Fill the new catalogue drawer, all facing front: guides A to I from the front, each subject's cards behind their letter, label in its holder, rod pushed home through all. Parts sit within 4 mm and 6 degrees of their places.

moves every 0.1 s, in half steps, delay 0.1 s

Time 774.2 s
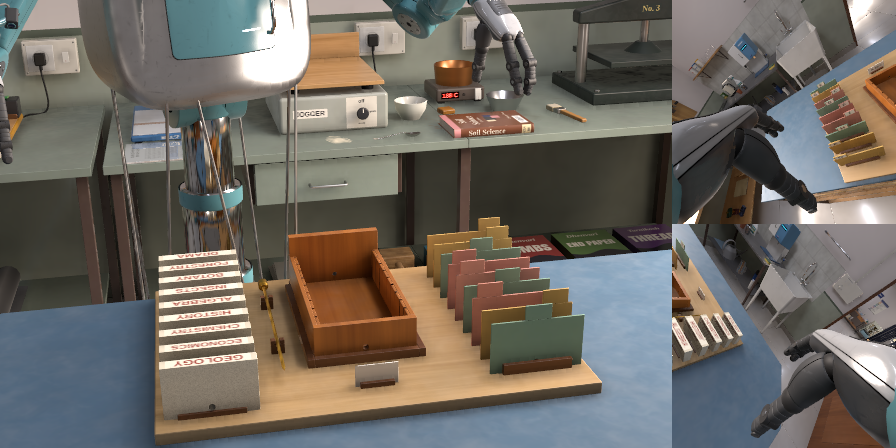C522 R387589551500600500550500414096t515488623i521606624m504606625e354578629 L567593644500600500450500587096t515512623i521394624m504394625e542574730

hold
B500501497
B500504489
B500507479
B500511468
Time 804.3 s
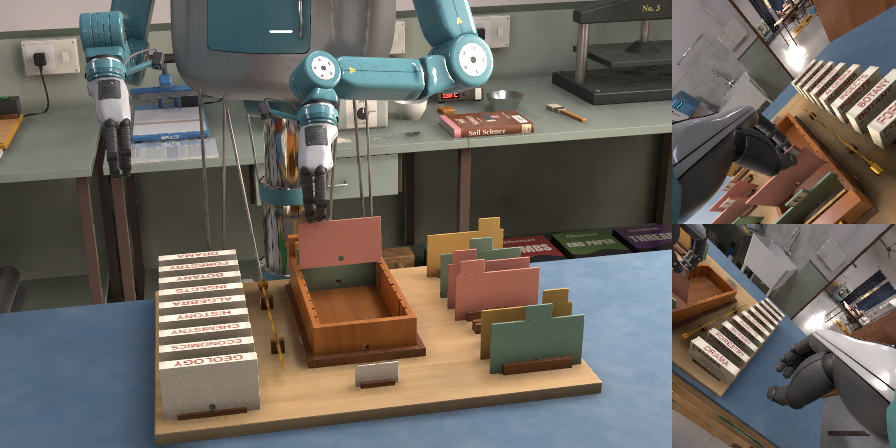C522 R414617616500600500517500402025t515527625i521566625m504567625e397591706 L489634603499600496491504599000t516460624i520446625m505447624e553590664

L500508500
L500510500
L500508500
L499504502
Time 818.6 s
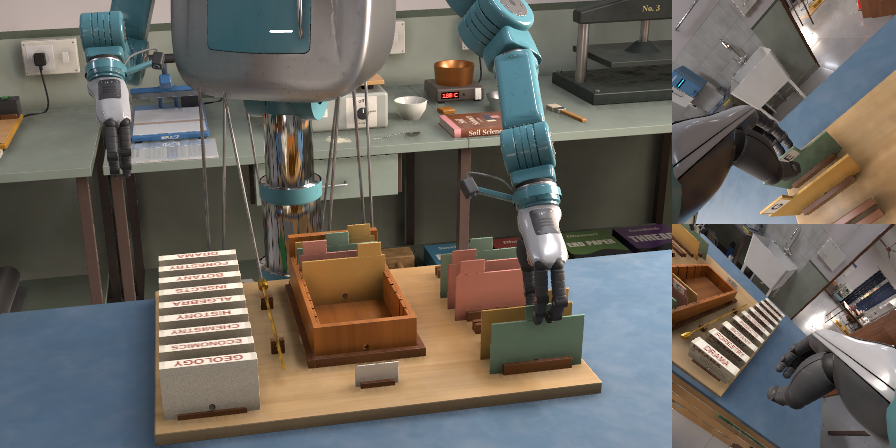C522 R414616616500600500517500402025t515527625i521566625m504567625e397591706 L567649545500600500483500598022t515472624i522435625m504435625e563567633

Lt500494500
Lt501493499i500504499m500504500
Lt501492499i500505499m500504500
Lt501492499m500504500
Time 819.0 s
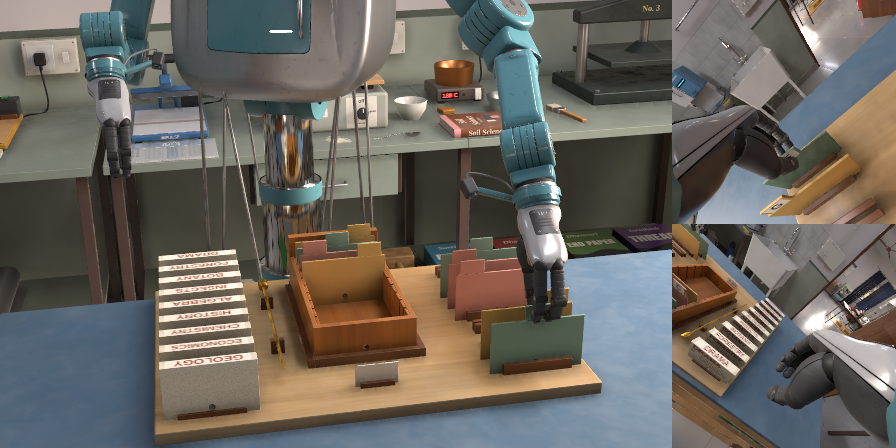C522 R414617616500600500517500402025t515527625i521566625m504567625e397591706 L567649545500600500483500598008t516463624i522440625m504440625e563567633

Li500504499m500505499
Li500504500m500505499
Lt500496499m500505499
Lt500494498i499503500m501505499
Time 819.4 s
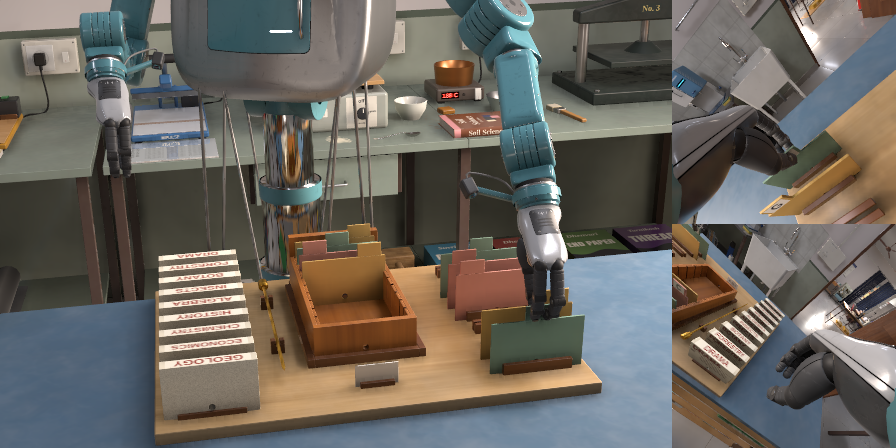C522 R414617616500600500517500402025t515527625i521566625m504567625e397591706 L566649545500600500483500598000t516459624i522444625m504444625e563567633

Lt500492497i499506498m501506497
Lt500491496i498508497m501507496
L500496500t499490496
L500472500t500488495m500507496
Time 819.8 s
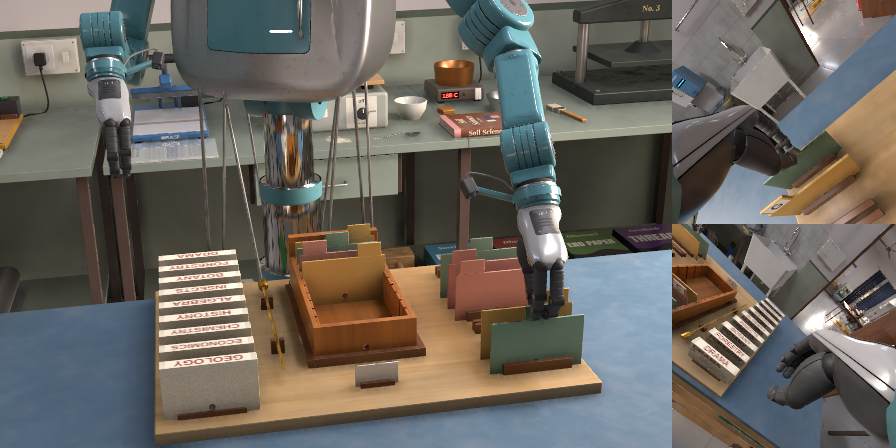C522 R414617616500600500517500402025t515527625i521566625m504567625e397591706 L566649545500600500483500599000t516460624i520446625m505446624e563567633

L498442499
L491418498
L480404497e553464512
L468400499
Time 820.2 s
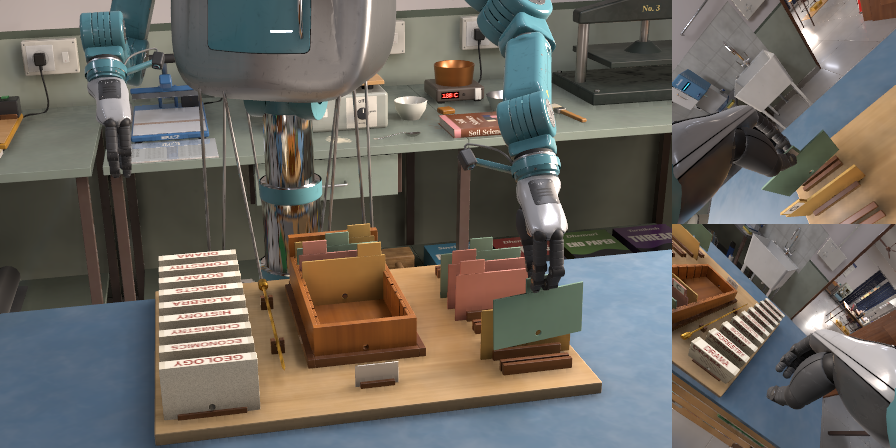C522 R414616616500600500517500402025t515527625i521566625m504567625e397591706 L565636545500600500483500598000t516459624i520446625m504447624e571564636

L458406504
L442428522
L426456543
L419480557502500501500
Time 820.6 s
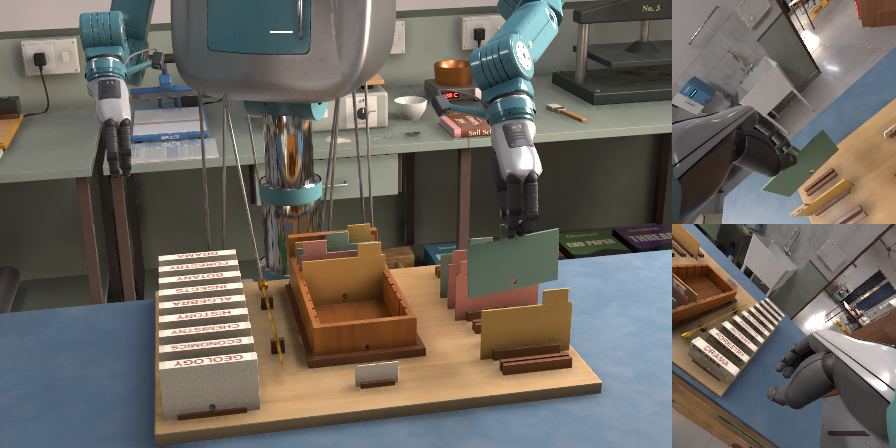C522 R414617616500600500517500402025t515527625i521566625m504567625e397592706 L557620546500600500483500598000t516459623i520446625m504447624e579558638

L418494564
L417500566
L416502567503500502500
L416500567
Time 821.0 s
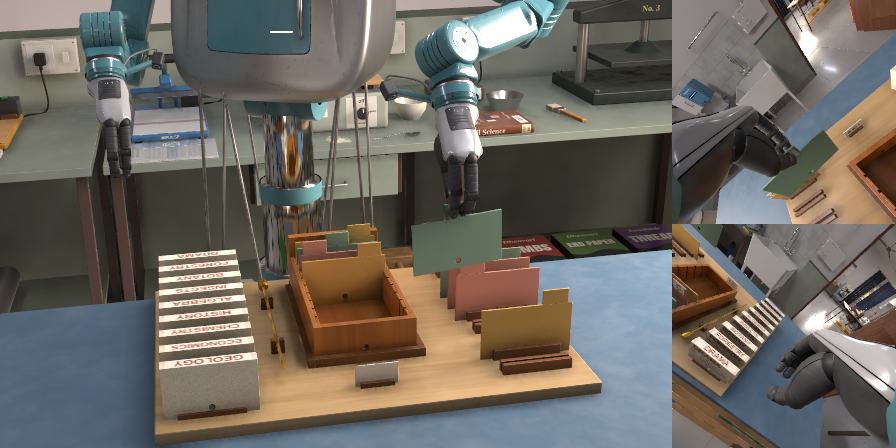C522 R414617616500600500517500402025t515527625i521566625m504567625e397592706 L537617561500600500482500598000t516459623i520446625m504447624e580560642

L416500567e480524503
L417500566503502500500e474526501
L417500566e467532501
L416502567e460538500
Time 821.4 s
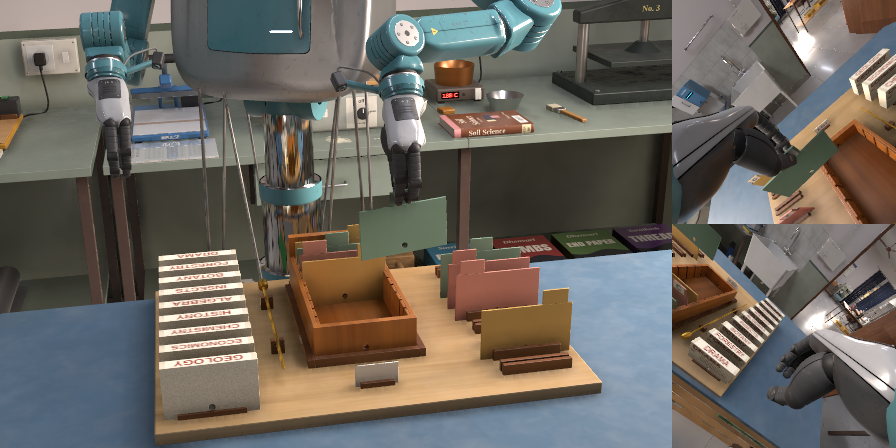C522 R414616616500600500517500402025t515527625i521566625m504567625e397591706 L520617576499600501483499599000t516459623i520446625m504447624e576565643

L420508565
L434530553502500501500
L450556541
L472560521
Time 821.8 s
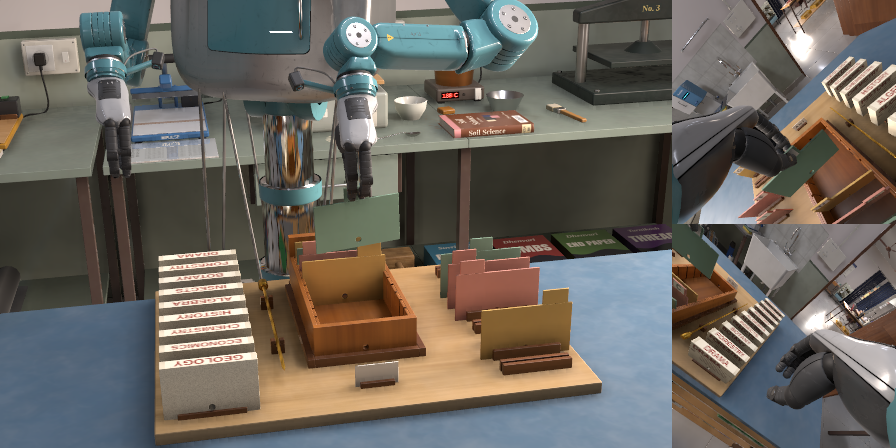C522 R414617616500600500517500402025t515527625i521566625m504567625e397592706 L505620587499600502483498599000t516459623i520446625m504447624e568574644

L490548507
L499528502
hold
hold
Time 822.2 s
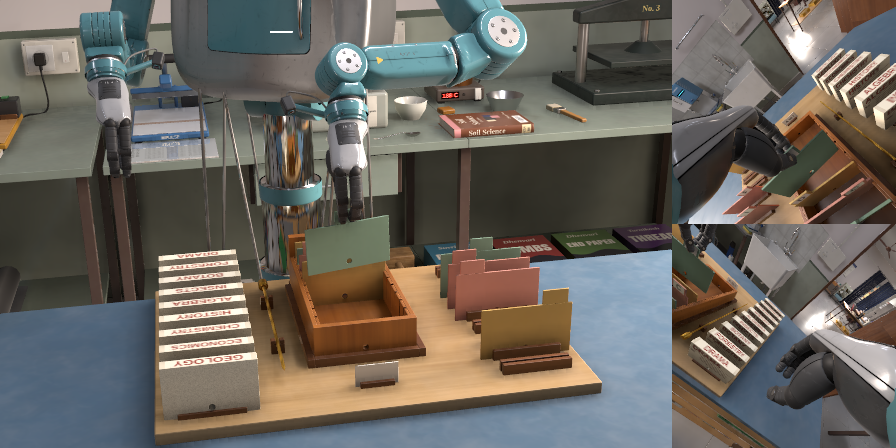C522 R414616616500600500517500402025t515527625i521566625m504567625e397592706 L502630590499600502483498598000t516459623i520446625m504447624e564578647

hold
L500504503496506502500
L499510504492514504500
L500512507488518506500
L500512507490516507500
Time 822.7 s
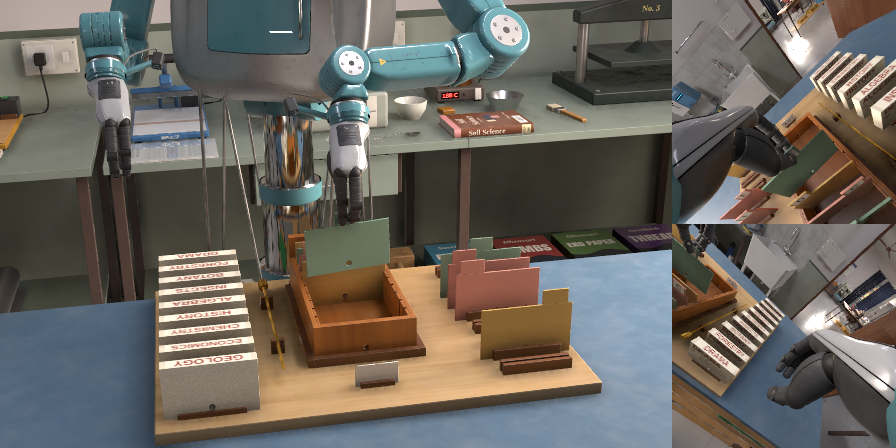C522 R414617616500600500517500402025t515527625i521566625m504567625e397592706 L502631590498600500486499599000t516459623i520446625m504447624e566578648

L499512504494510505500
L499510502
L500508500
L500506500
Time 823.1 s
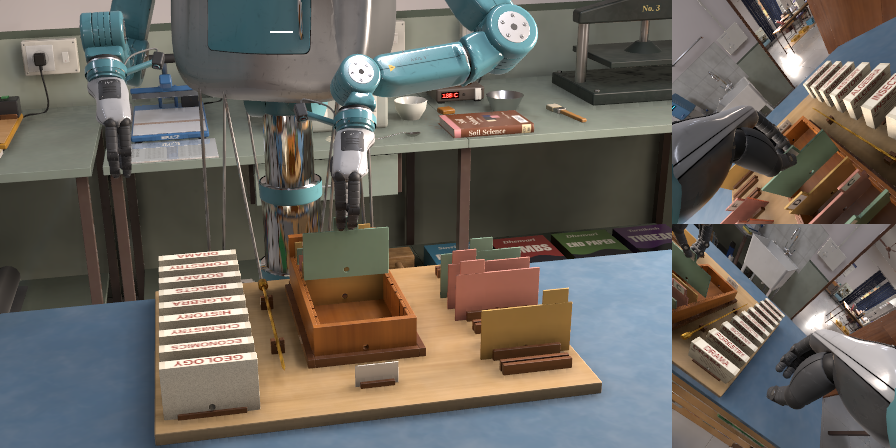C522 R414617616500600500517500402025t515527625i521566625m504567625e397592706 L501633591494600495495505600000t516459623i520446625m504447624e569577651

L500504500
hold
hold
hold
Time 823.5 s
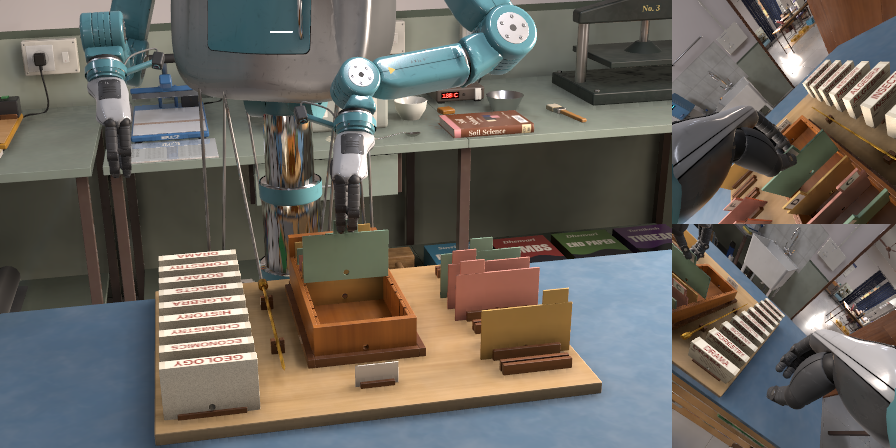C522 R414617616500600500517500402025t515527625i521566625m504567625e397592706 L501634591494600495495505600000t516459623i520446625m504447624e569577651

hold
L500500500498500499500
L500502500
L500504500
L500508500
L500510500
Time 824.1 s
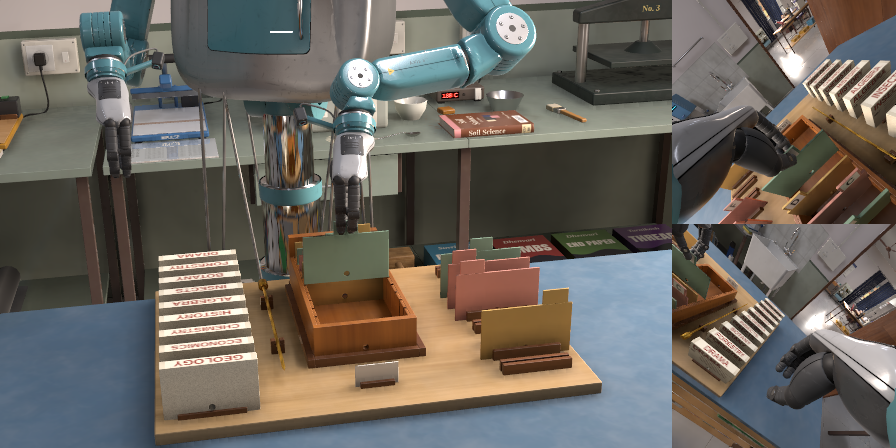C522 R414617616500600500517500402025t515527625i521566625m504567625e397592706 L501635591494600494495506600000t516459623i520446625m504447624e568577651

L500508500
hold
hold
hold
L500520500e497500498
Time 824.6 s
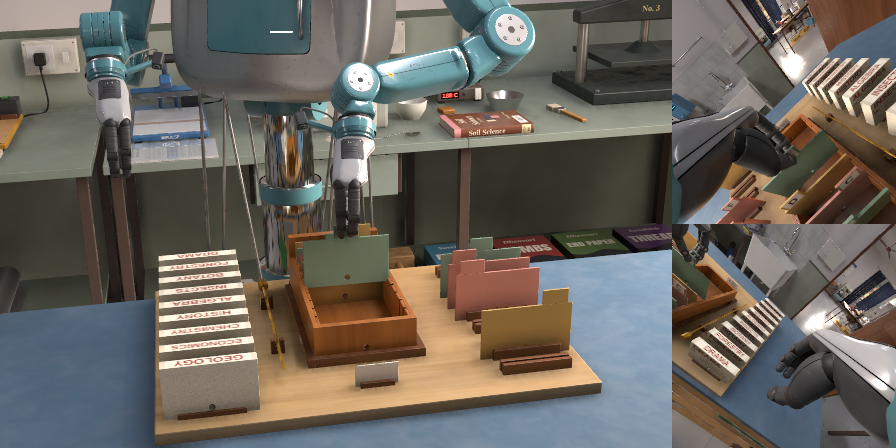C522 R414617616500600500517500402025t515527625i521566625m504567625e397592706 L501636591494600494495506600000t516459623i520446625m504447624e568578652

L500538500500502500500
L500544500
L500542500
L499534502
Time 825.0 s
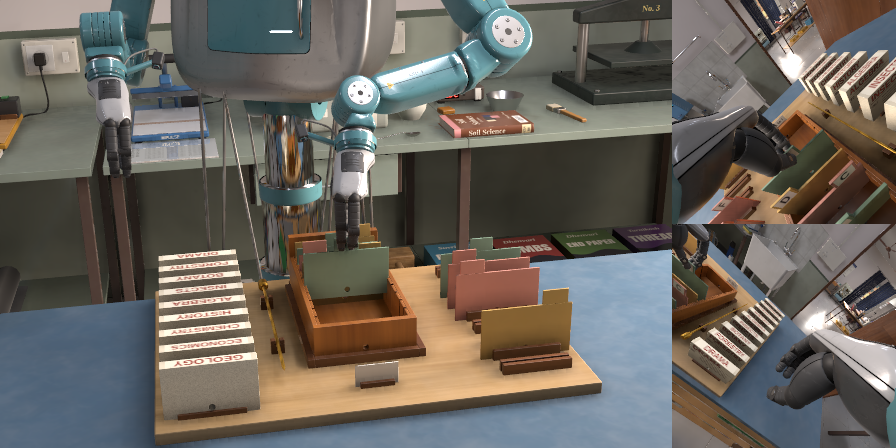C522 R414617616500600500517500402025t515527625i521566625m504567625e397591706 L501642591494600494496506600000t516459623i520446625m504447624e567579652

L499522502
L500510500
hold
hold
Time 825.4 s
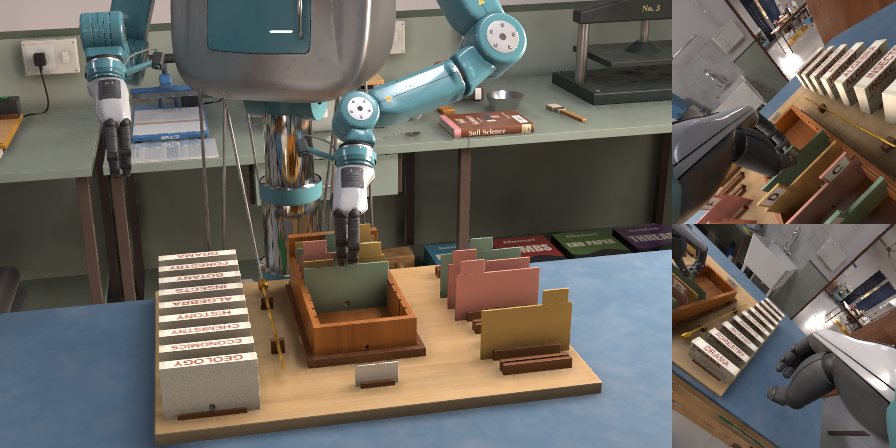C522 R414617616500600500517500402025t515527625i521566625m504567625e397591706 L501648591494600494496506600000t516459623i520446625m504447623e565580653

L500502500t500499500i500504499m500501500
Lt500499500i500501500m500501500
Lt500501500i500499500m500499500
L500496500t500501500i500498500m500498500
L500470500t500502500i500497500m500497500
L508446499t500502500i500497500m500497500
L542448494501496498500t500508500i500492500m500492501
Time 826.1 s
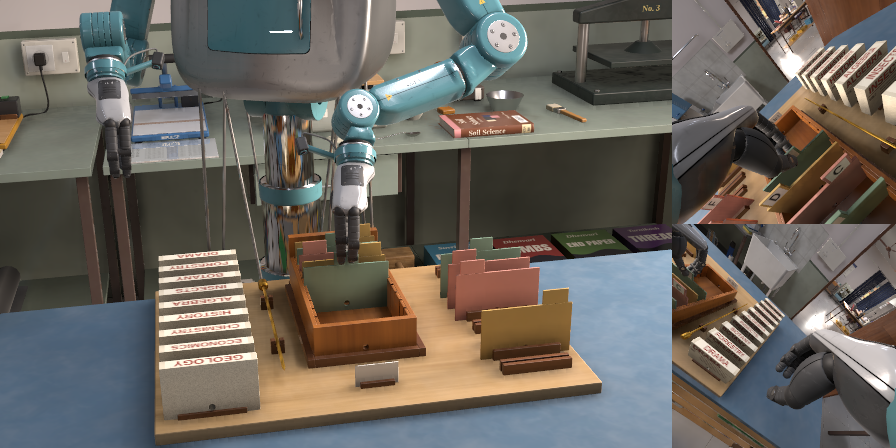C522 R414617616500600500517500402025t515527625i521566625m504567625e397591706 L501645591494600494496506600003t516462624i520443625m504445624e566580653

L580464489502494497500t500508500i501493500m500492501e561452495
L602482486505492496500t500507500m500493501
L608494485505492496500
L608498485505490496500i501499500
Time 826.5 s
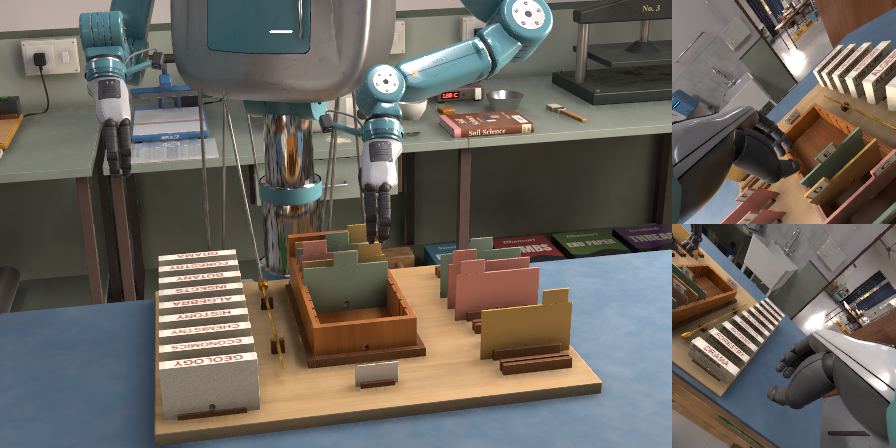C522 R414616616500600500517500402025t515527625i521566625m504567625e397591706 L515637589496600495492504600018t516470624i520436625m504437625e577571652

L608498485505490496500m500499500
L608500485504492498500
L602506486502492497500
L575532488502494497500e514478501
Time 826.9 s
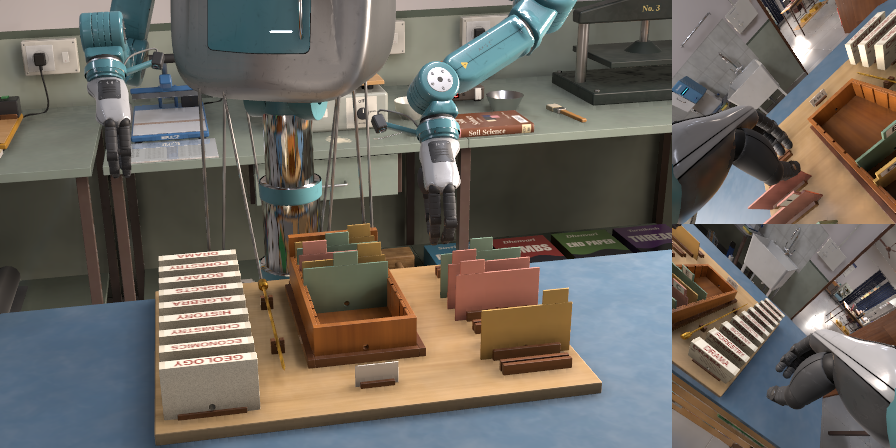C522 R414617616500600500517500402025t515527625i521566625m504567625e397591706 L538637586498600499486501599021t516471624i521435625m504435625e588559654

L542558494501496498500
L517562497501498498500
L504548501
L500524500
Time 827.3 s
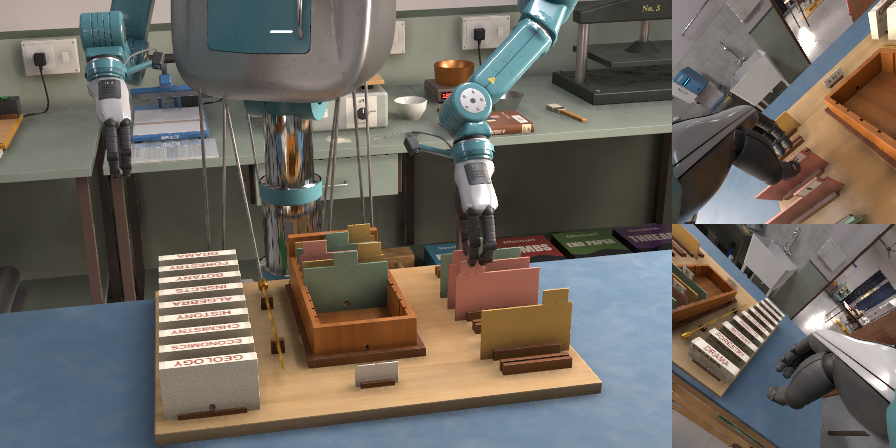C522 R414617616500600500517500402025t515527625i521566625m504567625e397591706 L550646585500600500483500599021t516471624i521435625m504435625e588559654

L499508502
hold
hold
Lt500495500i500504500m500504500
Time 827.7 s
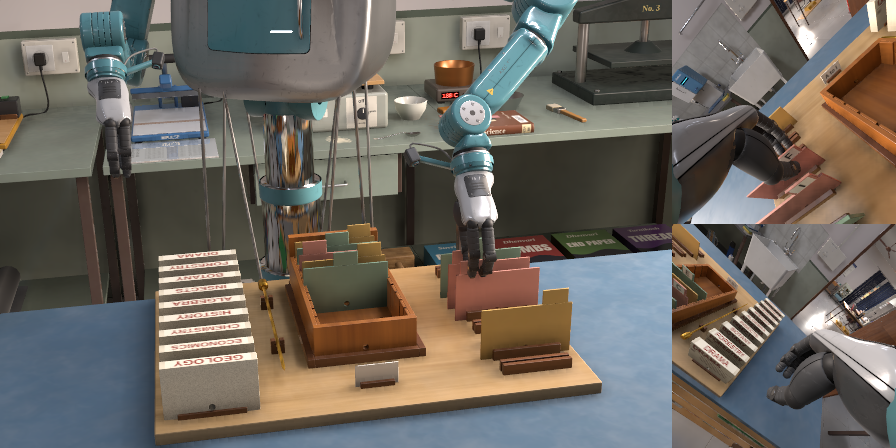C522 R414616616500600500517500402025t515527625i521566625m504567625e397591706 L550650585500600500483500599021t516471624i521435625m504435625e587562655

Li501504500
Lt500495500
Lt500494500i500504500m500504500
Lt500494500m500504500
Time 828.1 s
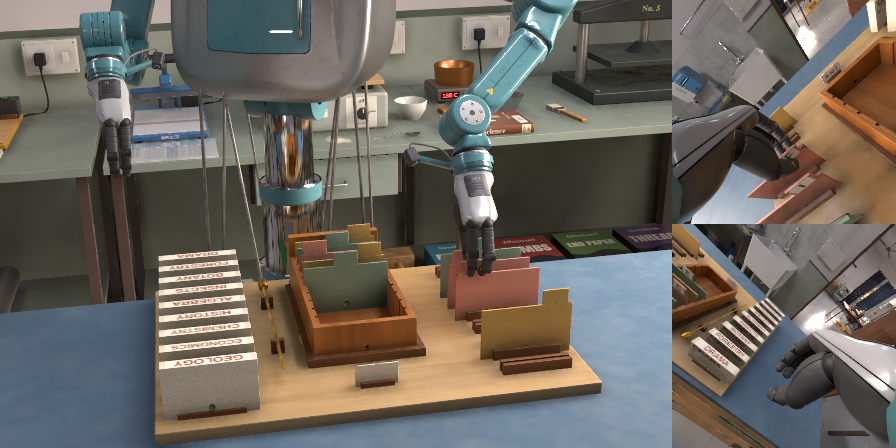C522 R414617616500600500517500402025t515527625i521566625m504567625e397591706 L550650585500600500483500599012t516466624i522439625m504439625e587562655

Lt501493500i499504500m500504500
Lt501494499i499505499m500505499
Li500506499m500505499
Lt500496499i500506498m500506498
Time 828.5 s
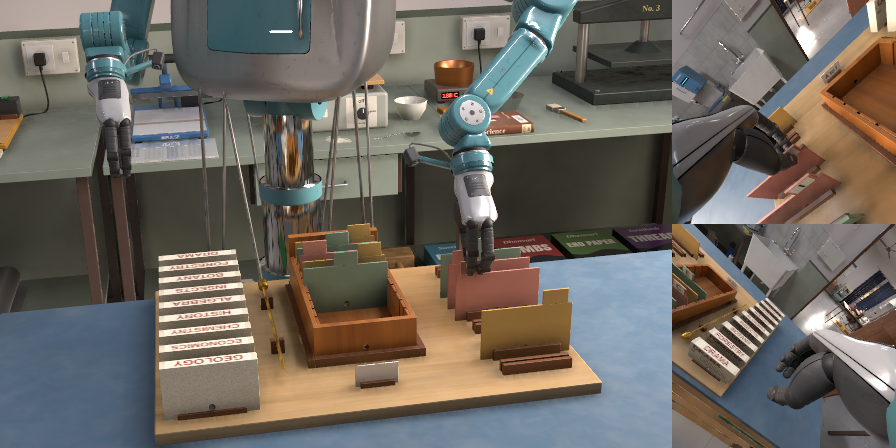C522 R414617616500600500517500402025t515527625i521566625m504567625e397591706 L550650585500600500483500599001t516459624i521444625m504444625e587562655

Lt500494498i500507497m500506498
Lt500492497i499508497m501506497
Lt500490496i499507497m501507497
L500496500t500488495i499507497m501507496
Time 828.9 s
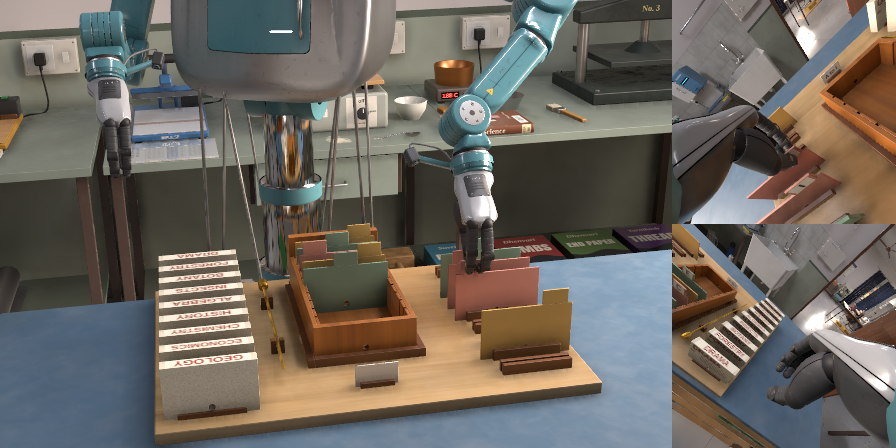C522 R414617616500600500517500402025t515527625i521566625m504567625e397591706 L550650585500600500483500599000t516460624i521447624m504447624e587562655

L500472500t500486495i499507497
L498444499i499507497m500507496
L491420498
L482408497
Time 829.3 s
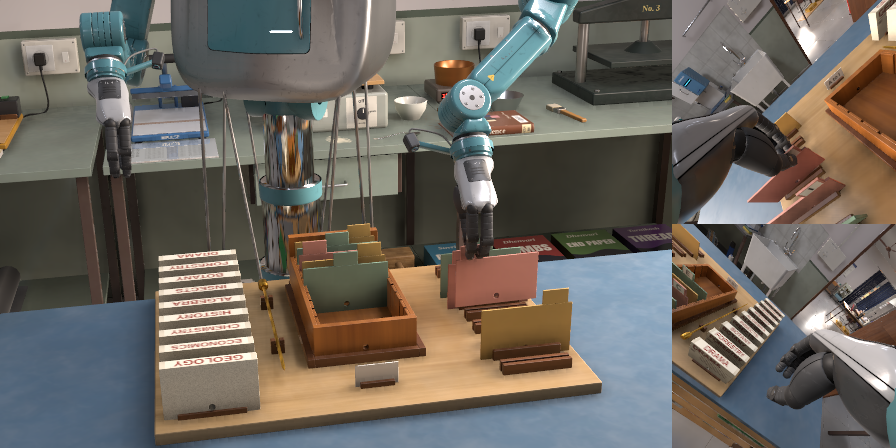C522 R414617616500600500517500402025t515527625i521566625m504567625e397591706 L549644585500600500483500599000t516460624i521447624m505447624e589558654

L469402495
L458408494
L438428494501500498500
L418454494502500497500e462542470
